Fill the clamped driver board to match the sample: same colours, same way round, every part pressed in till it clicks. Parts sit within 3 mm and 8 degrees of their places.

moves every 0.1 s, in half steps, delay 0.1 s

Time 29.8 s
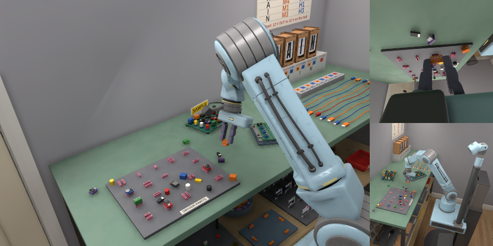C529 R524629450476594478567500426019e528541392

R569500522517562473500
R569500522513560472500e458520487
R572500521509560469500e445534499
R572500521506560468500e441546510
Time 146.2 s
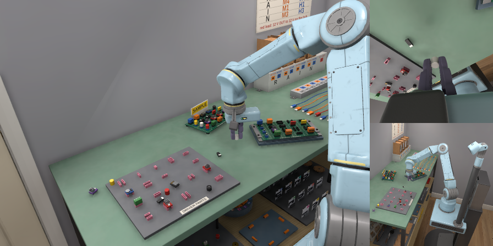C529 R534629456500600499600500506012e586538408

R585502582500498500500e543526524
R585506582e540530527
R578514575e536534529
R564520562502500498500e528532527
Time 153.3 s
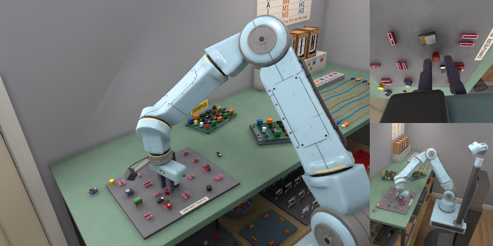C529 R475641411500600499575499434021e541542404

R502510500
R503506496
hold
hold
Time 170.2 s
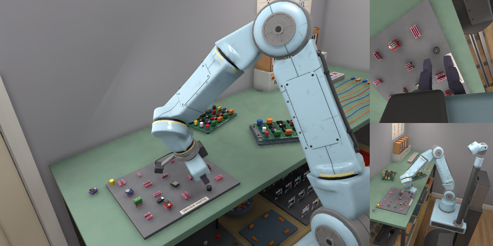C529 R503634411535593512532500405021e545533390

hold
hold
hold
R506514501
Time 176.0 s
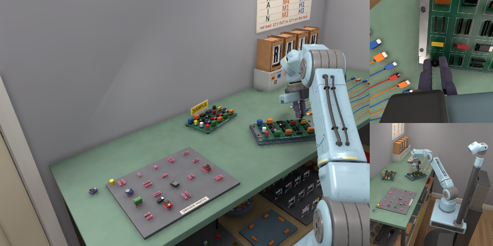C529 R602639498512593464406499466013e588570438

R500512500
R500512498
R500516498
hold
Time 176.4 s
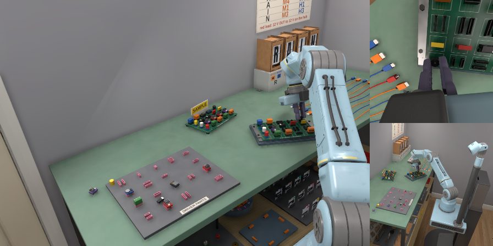C529 R602640498512593465406499466013e588570438

R500516498
hold
hold
R500506500
R500498500
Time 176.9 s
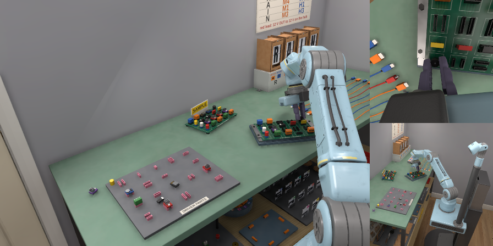C529 R602641498511593464406499466013e588570438

R500496500
hold
hold
R500496500500500500510
R500496500500500500506
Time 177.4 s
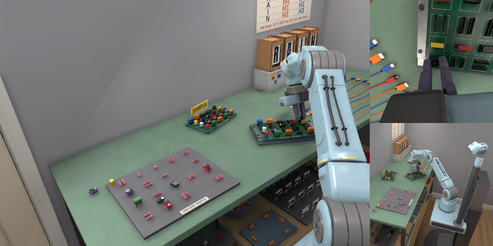C529 R602641498512593464406499466013e588570438

hold
hold
hold
R502500502
R502494502
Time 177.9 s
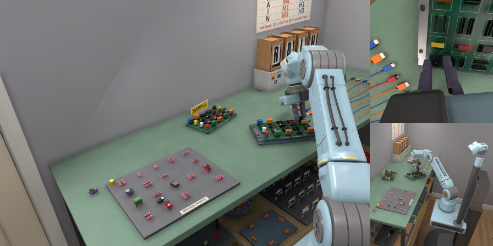C529 R602640498512593464406499466019e588570438

R500480500
R484464489500496500512
R458454472500492500500e485448467
R433460456502480500500e476428451
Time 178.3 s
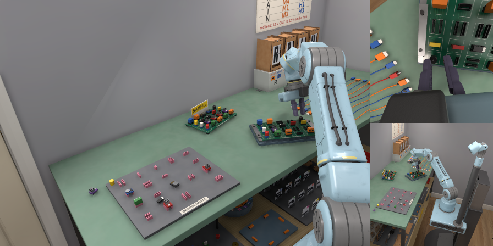C529 R600635497512593465407499464024e587568437

R416472445506466503500e466420439
R405486441507458505500e462426437
R403494440507452505500e464434439
R405498441507450505500e467444444
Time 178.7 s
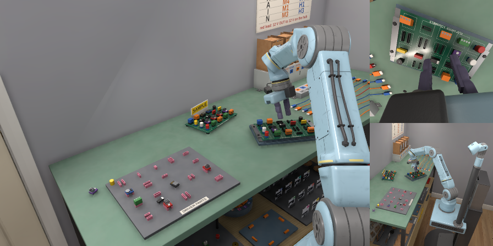C529 R581629485519595473420499441031e580552425

R403500440507448507500e471452444
R403500440505448509500e472458448
R405498441505450509500e476464453
R403498440505448509500e475470455
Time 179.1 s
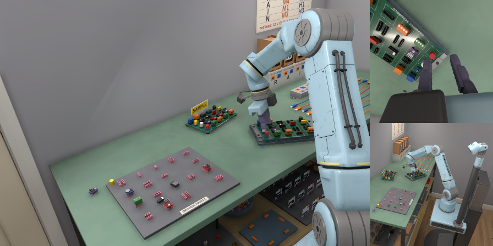C529 R563629473522596485445499417031e573541412

R405500441503450509500e477476459
R405502441503450509500e478480466
R403500440502448511500e479482468
R405500441500448510500e480486474
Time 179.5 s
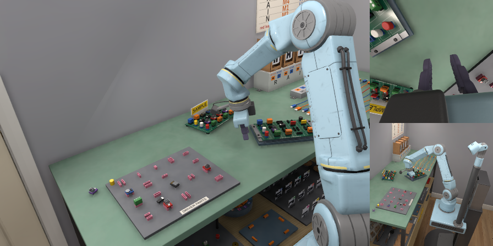C529 R539629458519598497486500401031e568535403

R403500440498448510500e479490480
R405500441498450510500e480494484
R403500440498450510500e477498490
R405500441496450510500e476502496
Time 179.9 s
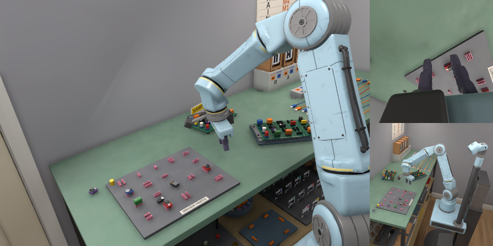C529 R521629446512599502521500402031e564532398

R405500441494448509500e475506504
R403502440494448509500e472510509
R405504441494452509500e467514515
R406508443495460507500e460518519
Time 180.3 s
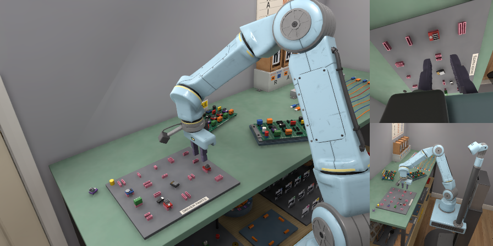C529 R500629433504600502557499418031e558533399

R414514446497470504500e454520518
R432520458497480504500
R460522475500490502500
R482516489
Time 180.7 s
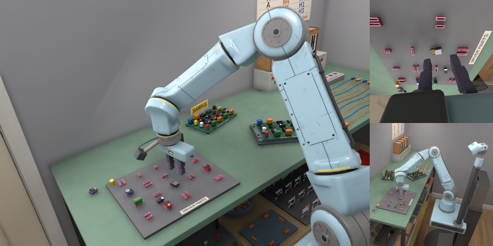C529 R481633420500600500575500434031e549538402

hold
hold
hold
hold
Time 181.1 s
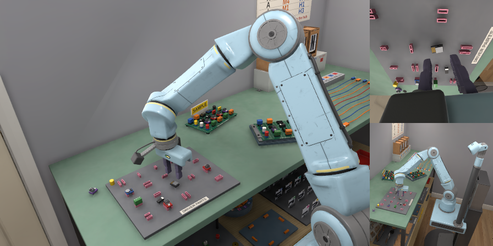C529 R479634419500600500575500434031e546539403

R500514502
R502528502498500500500
R500534502
R500530500
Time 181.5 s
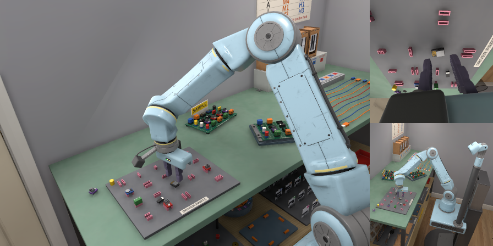C529 R479637420500600500575500434031e545540404

R500526498
R502518500
R502510498
R503506496
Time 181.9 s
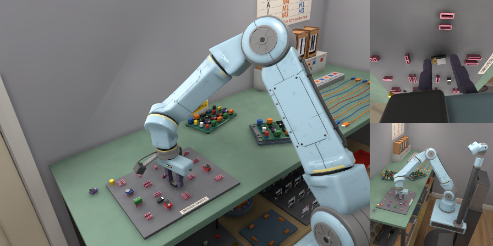C529 R480643420500600499575499434031e543542406

hold
hold
R500500500500500500469
hold
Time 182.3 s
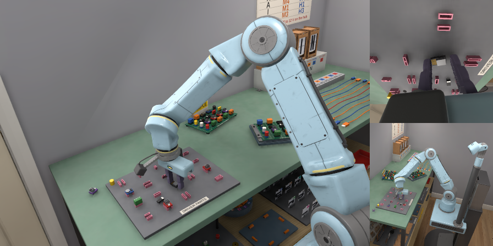C529 R480643419500600499575499434031e543542406

hold
hold
hold
hold
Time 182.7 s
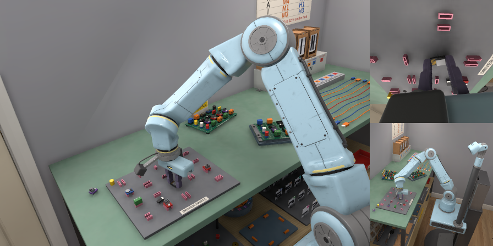C529 R480643419500600499575499434024e543542406

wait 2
R500486500
R504468503
R523452518500498500500e538480490
R546446537500494500500
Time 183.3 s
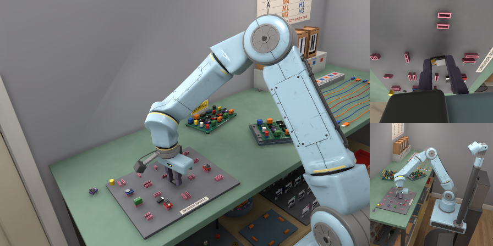C529 R480640419500600499575499434023e544541405

R572458555500488500500
R586476566500480500500
R593488573500478500500e568494508
R597494574500478500500e567500514
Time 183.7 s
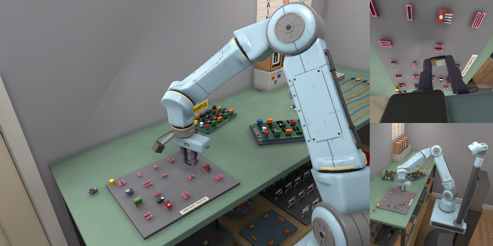C529 R494631431500600500581500442023e558536403

R593500571500476498500e558504514
R593502571500476498500e556506514
R597500574500476500500e556508516
R595500573500476500500e556512516
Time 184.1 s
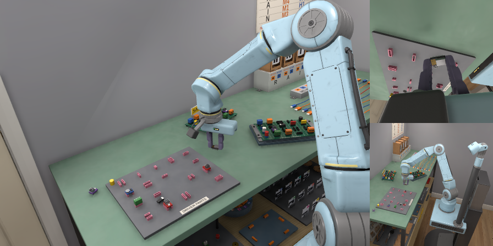C529 R512630445500600500590500455023e572537406

R593500573500476498500e553516519
R595502573500476498500e553520519
R595500573500476500500e551522521
R595500573500478500500e551524523
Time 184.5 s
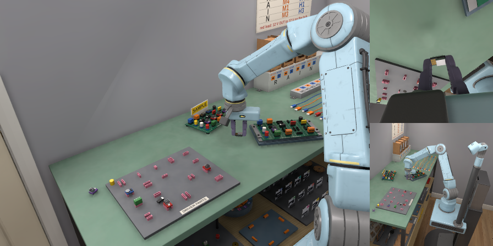C529 R535630463500600500597500475023e584540411

R593500571500478498500e549528523
R595502573500476498500
R593504573500476500500
R593506573500478500500
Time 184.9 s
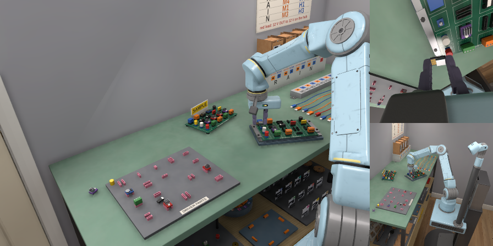C529 R556631480500600499600500492023e595546416

R584514565502484500500
R572520555502488500500e534540528
R545524534e523532522
R521524518e512520514
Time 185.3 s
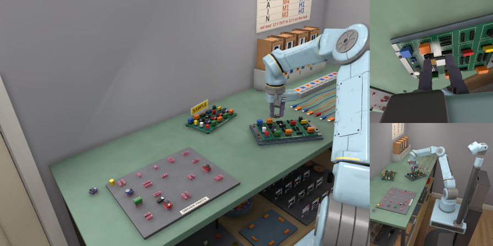C529 R575633494499600500600501506023e603555422

R505514505
hold
hold
hold
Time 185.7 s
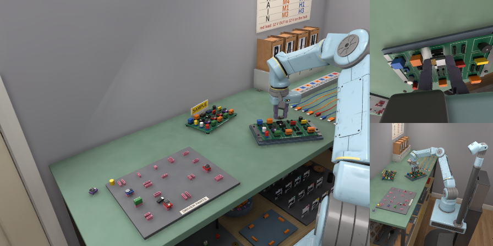C529 R578637497500600500600500506023e604558424

R500506500
R500512500498500502500
R500514502
R500512502
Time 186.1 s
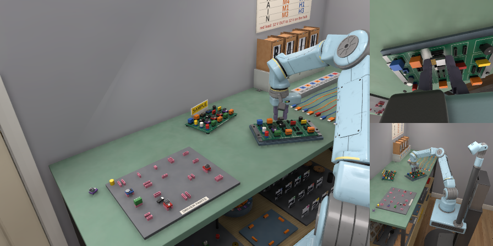C529 R578638497499600499600501506023e604558425

R500512500
R500514498
R500518498
R500522500
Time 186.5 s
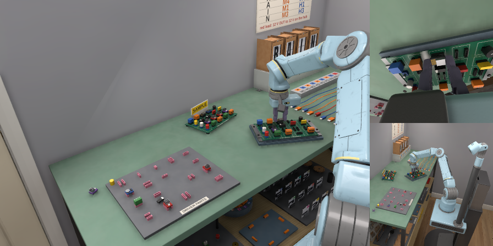C529 R577640497499600500600501506023e604559425

hold
hold
R500506500
R500500500
R500498500
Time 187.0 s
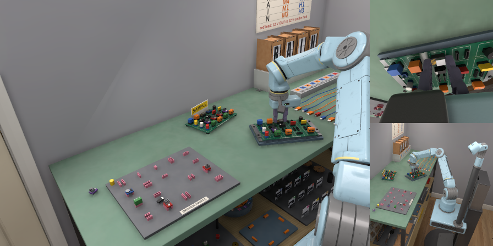C529 R578640497500600500600500506023e604559426

hold
hold
R500498500500500500510
R500498500500500500505
hold
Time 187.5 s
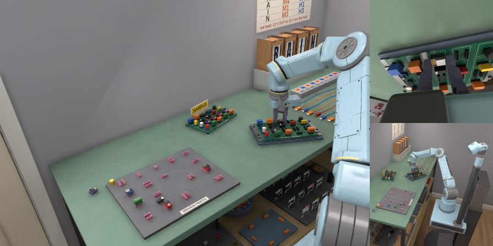C529 R577640497499600499600501506025e604559426

hold
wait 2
R500500498
R498500500
R498492500
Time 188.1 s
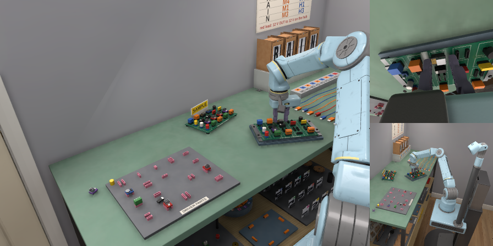C529 R577640497499600499600501506029e604559426

R496480499
R483466491500502500500
R457456480500504500500
R429458467500508500491e469466480
